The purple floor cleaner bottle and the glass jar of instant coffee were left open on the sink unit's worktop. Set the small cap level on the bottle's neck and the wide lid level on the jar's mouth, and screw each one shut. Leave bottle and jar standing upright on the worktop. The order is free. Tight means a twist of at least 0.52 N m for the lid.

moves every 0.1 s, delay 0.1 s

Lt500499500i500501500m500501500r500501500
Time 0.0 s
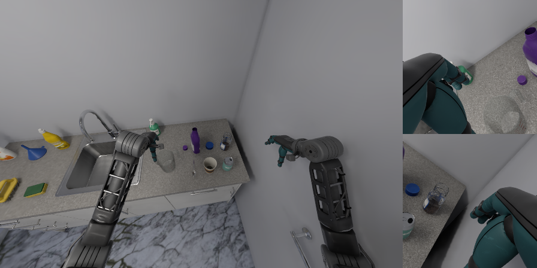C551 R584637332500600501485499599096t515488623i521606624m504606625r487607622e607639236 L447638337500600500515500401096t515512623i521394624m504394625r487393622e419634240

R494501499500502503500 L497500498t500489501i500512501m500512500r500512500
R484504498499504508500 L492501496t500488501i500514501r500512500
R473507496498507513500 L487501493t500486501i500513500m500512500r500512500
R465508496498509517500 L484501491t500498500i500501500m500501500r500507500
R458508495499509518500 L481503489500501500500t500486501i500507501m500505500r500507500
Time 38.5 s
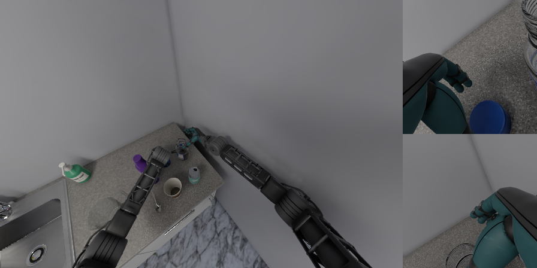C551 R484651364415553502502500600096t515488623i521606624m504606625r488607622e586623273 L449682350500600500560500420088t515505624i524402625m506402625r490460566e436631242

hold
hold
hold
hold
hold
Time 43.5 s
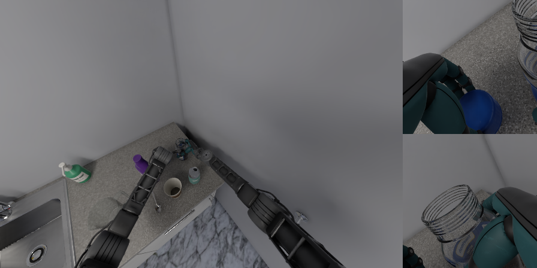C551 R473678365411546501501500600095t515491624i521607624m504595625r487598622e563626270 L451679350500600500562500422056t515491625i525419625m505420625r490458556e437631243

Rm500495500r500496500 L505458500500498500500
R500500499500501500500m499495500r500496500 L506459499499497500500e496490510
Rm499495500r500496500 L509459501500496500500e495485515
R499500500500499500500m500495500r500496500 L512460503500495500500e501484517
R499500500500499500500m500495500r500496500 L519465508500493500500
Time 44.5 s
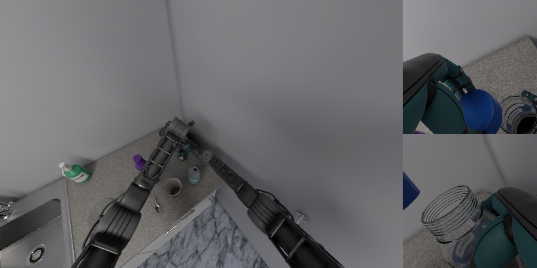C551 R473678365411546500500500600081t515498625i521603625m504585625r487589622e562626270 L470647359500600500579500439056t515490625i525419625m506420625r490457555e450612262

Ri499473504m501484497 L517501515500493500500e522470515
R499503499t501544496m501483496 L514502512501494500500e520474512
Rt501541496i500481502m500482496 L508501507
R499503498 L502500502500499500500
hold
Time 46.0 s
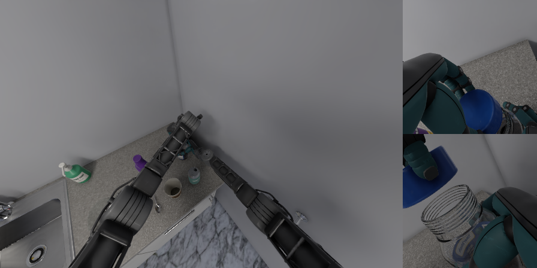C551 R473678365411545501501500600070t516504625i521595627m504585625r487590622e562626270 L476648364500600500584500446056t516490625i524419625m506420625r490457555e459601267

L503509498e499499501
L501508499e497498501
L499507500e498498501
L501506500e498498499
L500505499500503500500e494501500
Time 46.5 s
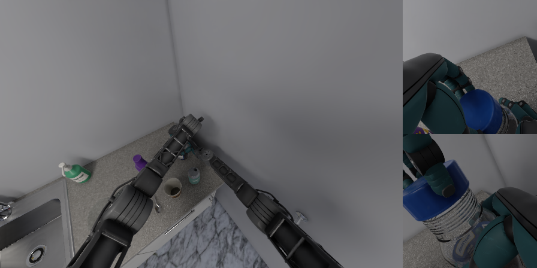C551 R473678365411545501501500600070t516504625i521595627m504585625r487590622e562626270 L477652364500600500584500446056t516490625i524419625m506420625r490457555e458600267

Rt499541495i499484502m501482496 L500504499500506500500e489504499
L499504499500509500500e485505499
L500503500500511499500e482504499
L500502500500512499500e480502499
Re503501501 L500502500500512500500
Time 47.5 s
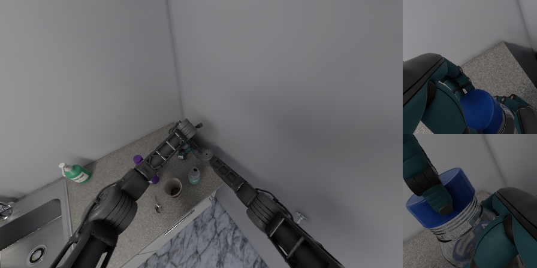C551 R473678365411546501501500600070t515506625i521596627m505585625r487590622e562626270 L477654364500600500569500427056t516490625i524419625m506420625r490457555e447602266

hold
Rt500539496 L500503499
L500507499
L500509499
L501509499
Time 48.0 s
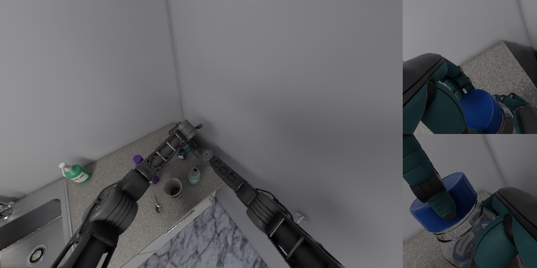C551 R473678365411546501501500600070t515505625i521596627m505585625r487590622e562626270 L477656364500600500569500428056t516490625i524419625m506420625r490457555e447603266

L501507499
Rt502542495i499480502m499486497 L501504499500502500500
L501503499499508500500t503453486
L501503499499517500500
L501503499499527499500
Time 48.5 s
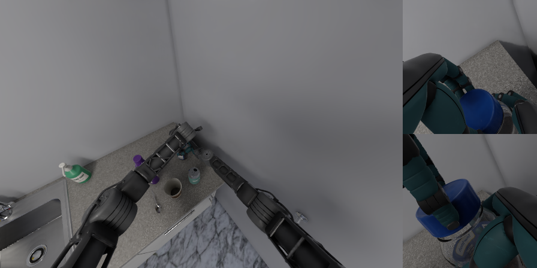C551 R473678365411545501501500600069t516506625i520594627m504585625r487590622e562626270 L476658364499600500559501419056t515490625i524418625m506420625r490457555e444605265

L501503499499537499500
L501502499500542500500e465504491
L501502498500544500500
L502502498499544499500
L502503498499543499500
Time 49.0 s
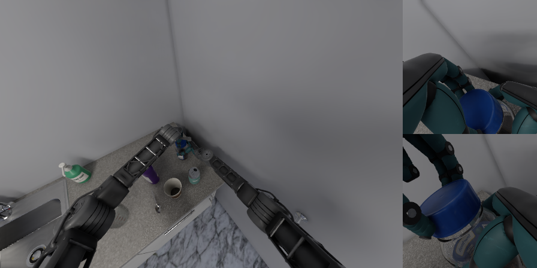C551 R473678365411545501501500600069t516505625i520594627m504585625r487590622e562626270 L477658365499600500488500401056t515490625i524418625m505420625r490457555e428606261

L502502498499541500500e495490503
L501502498499538500500
Rt500542495i500482502m501485497 L502503498499536500500e510485510
L501502498499532500500
L501502498499525500500
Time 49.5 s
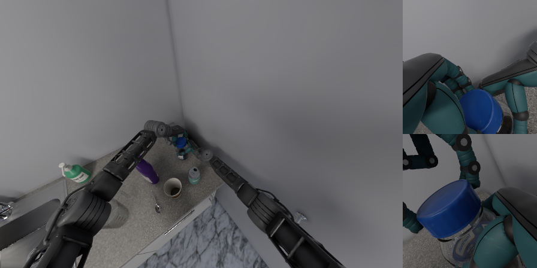C551 R473678365411545501501500600069t516505625i521594627m505585625r487590622e563626270 L477658365500600501428500431056t514490624i524418625m505420625r490457555e431600265

L501502497499514500500
hold
hold
hold
Lt503475496i498514498m501512497e498496500
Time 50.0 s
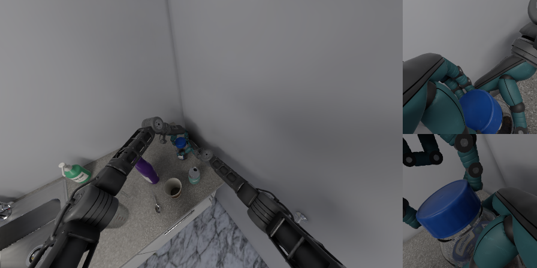C551 R473678365411545501501500600069t516505625i521594627m505585625r487590622e563626270 L477658365500600501420501440056t514490624i524419625m505420625r490457555e435599266

Lt501500500i500501500m500501500
L500501497499499501500t500502500i500498500m500498500
L500500497499496501500t500503500i500496500m500496500
L499500498499485500500t501510499i500490500m501490500r500501503
L499500498500473500500t501508500i500489500m501488500r500501505
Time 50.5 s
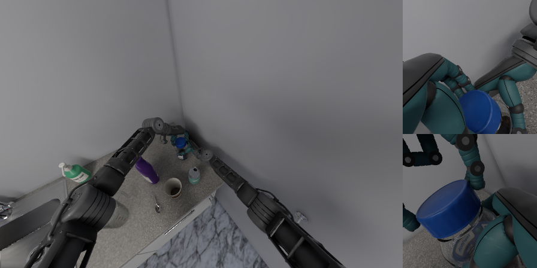C551 R473678365411546501501500600069t516505625i521594627m505585625r487590622e562626270 L477658364500600500426500432068t514496624i524412625m505414625r490458556e431599265

L499500498500467500500t501503500i500496500m501493500r500501505e479507490
Rt499542495 L501499499500465500500t501498500i500502500m501500500r500501506
L501500500500463499500t501496500m500503500r500501505
L500500500500461500500r500501504
L500500500500460500500
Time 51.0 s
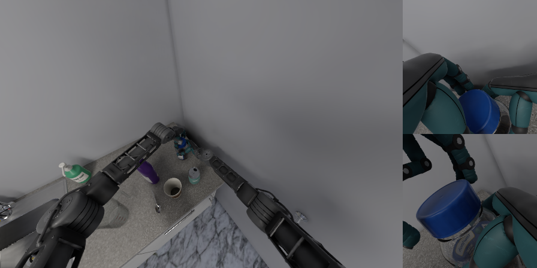C551 R473678365411545500501500600069t516505625i521594627m505585625r487590622e562625270 L477658364500600499485499401073t515497624i524409625m506409625r490460565e426601262

L501500500500457500500
L500501499500455500500
L501500500500454500500
L500500500500454500500e547491512
L501501499500458500500e550483512
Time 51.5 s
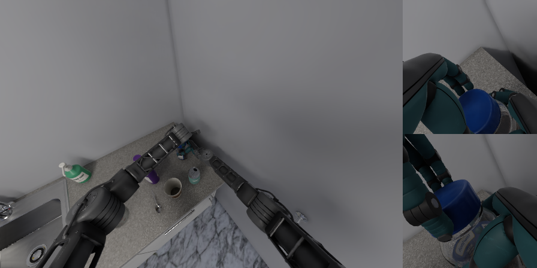C551 R473678365411546500501500600069t516506625i521594627m505585625r487590622e562626270 L477658364501600500563500422073t515497624i524410625m506409625r490460566e443601267

L500501499500466501500e549478509
L500500499500481501500
L500499499500493500500
L499500499
hold
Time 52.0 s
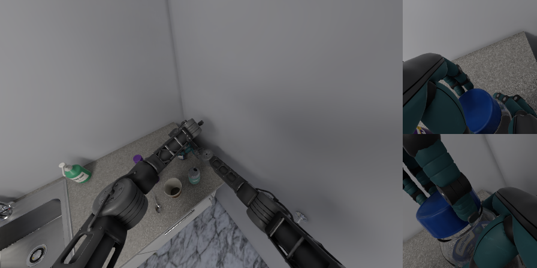C551 R473678365411546500501500600069t516505625i521594627m505585626r487590622e562625270 L477658364500600500585500447073t515497624i524410625m506409625r490460566e457595270

Lt500494500i500505500m500505500
hold
Lt500494500i500505500m500505500
Rt498542495 Lt500495500i500505500m500505500e499496502
L500501500500501500500t500499500i501500500m500505500
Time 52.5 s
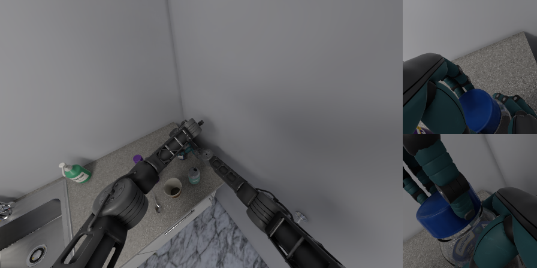C551 R473678365411545500501500600069t516505625i521594627m505585625r487590622e562626270 L477658364500600500585500447062t515491624i524415625m506415625r490460566e457594270

L500500500500500500500t500489500i500505500
Lt501470496i499513499m500512498r500500498
Lt503455488i498522497m500520495r500500497
L500501499500502500500t504453486i498524497m500523494r500500497
L500502499500506500500t504453485i498526496m500525493r500500497
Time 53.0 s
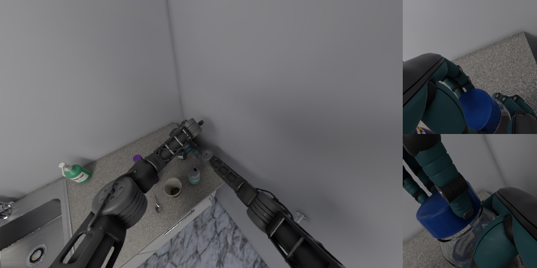C551 R473678365411546500501500600069t515505625i521594627m505585625r487590622e562625270 L477658364500600500584500446057t516488624i524416625m506416625r490460563e456594270

L499502500500511500500r500500497
L499502500500519500500r500500497
L499502500500527500500r500499497e461504497
L499502500500536500500
L500502499500544500500
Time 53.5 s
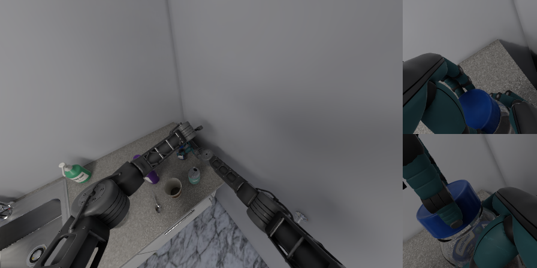C551 R473678365411546501501500600069t515505625i521594627m505585625r487590622e562625270 L477658364500600500555500416057t515489625i525417626m506417625r490459558e439596268

L500502499500548500500t505452484r500499498
L500502499500547500500
L500502499500544500500
L501502499500540500500r500499499
L501502499500537500500
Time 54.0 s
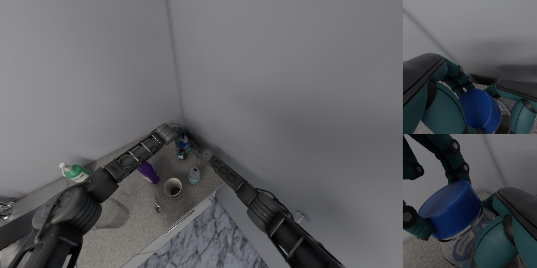C551 R473678365411545501501500600069t515505625i521594627m505585625r487590622e562625270 L477658364499600500475499403057t515488625i525416626m506416625r490458556e424597264

L501502499500535499500
L501502499500534499500e510499504
L501502499500532500500
L501502499500528501500
L501502499500518500500
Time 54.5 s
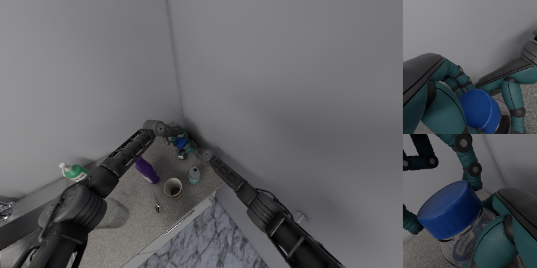C551 R473678365411545501501500600069t515505625i521594627m505585625r487590622e562626270 L477659364500600500425500434057t515488625i525417626m506416625r490457556e431596266

hold
L501502498
hold
Lt505459489i497522497m499521495
Lt502482498i499509500m500509499
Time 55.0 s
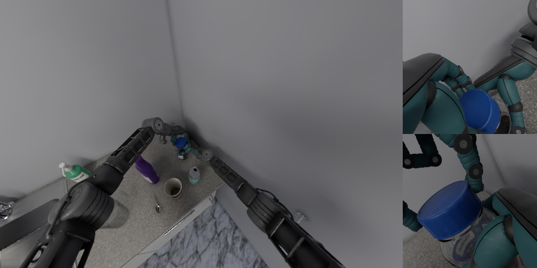C551 R473678365411545501501500600069t515505625i521594627m505585625r487590622e562626270 L477659364500600500421500439057t515488625i525417626m506416625r490457556e433596267

L501501498500499500500t500501500i500499500m500499500
Lt500503500i501497500m501497500
L500501499500498500500t501504500i500495500m500495500
L500500499500488501500t501511499i500490500m500489500r500501504
L499499499500475500500t501508499i499494500m500493500r500503506
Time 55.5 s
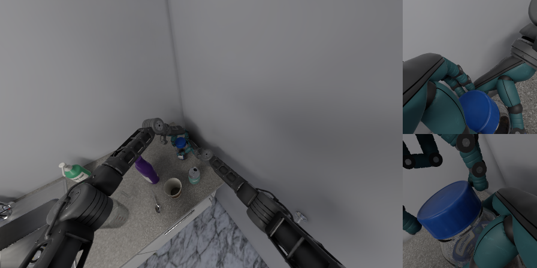C551 R473678365411546500501500600069t515505625i521594627m505585626r487590622e562625270 L477659364500600500426500432071t515496624i525410626m506410626r490457557e430596266

L499500499500468500500t500503500i499500500m500500499r500503507
L500500499500466500500t500498501m500504500r500501505e488505494
L501500500500464499500r500500504
L501501499500462499500t500498500m500501500
L500499500500460500500
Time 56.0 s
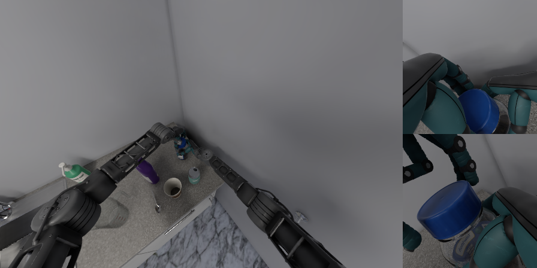C551 R473678365411545500501500600069t515505625i521594627m505585626r487590622e562625270 L477658364500600500482500402073t515498625i524409626m506410625r490460565e424598263

L501500500500458500500
L500501500500456500500
L500501500500454500500
L500501499500454500500e546494511
L501501498500458500500
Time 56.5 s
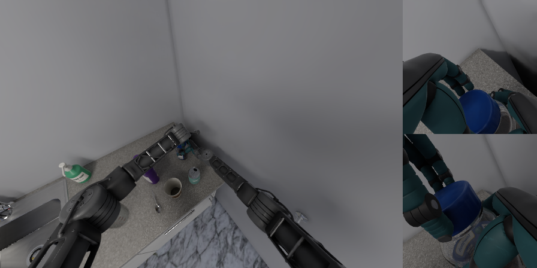C551 R473678365411546500501500600069t515506625i521594627m505585626r487590622e562625270 L477658364501600500560500420072t515497624i524409626m506410625r490460566e441598268

L500501499500464501500e553484509
L500501499499477501500
hold
hold
hold
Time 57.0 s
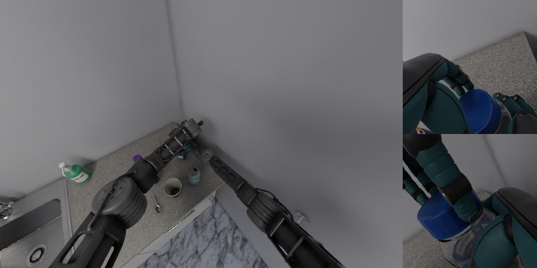C551 R473678365411545500501500600069t515505625i521594627m505585626r487590622e562625270 L477658364500600500584500446072t515497624i524409626m506410625r490460566e457593270

hold
hold
L501501499
L502501499
hold
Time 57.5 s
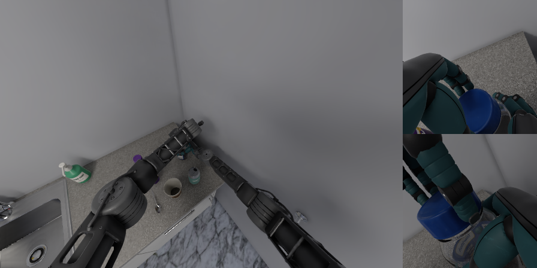C551 R473678365411545500501500600069t515505625i521594627m505585626r487590622e562625270 L477658364500600500584500446072t515497624i524409626m506410625r490460566e457594270

L500500500
hold
hold
Lt500495500i500503499m500505500
hold
